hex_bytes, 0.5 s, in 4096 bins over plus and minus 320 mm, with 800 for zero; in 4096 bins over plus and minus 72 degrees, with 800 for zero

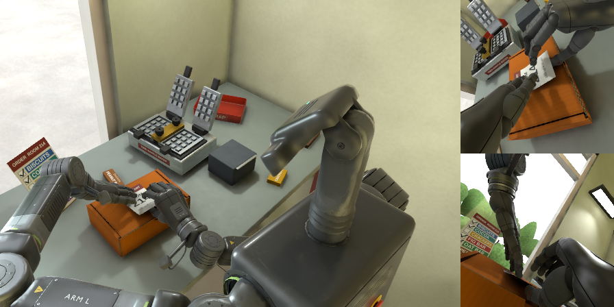R -156 767 727, -61 48 63, -31 -88 36, 24, tips 15 24 124, 21 63 126, 4 63 125, -12 64 122, -27 66 109. L -264 795 684, -7 99 -11, -50 -13 -85, 30, tips 56 -104 74, 27 -143 97, 4 -155 99, -18 -144 98, -40 -123 85. Base. Camera 870, 5 63 78, 100 -8 0

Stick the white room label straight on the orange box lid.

7FF80A7F7800800800CA57FE813805800800800800800800800800800800800800800800800800800800D7D8008008008008008007FF81780F800800800800800800800800800
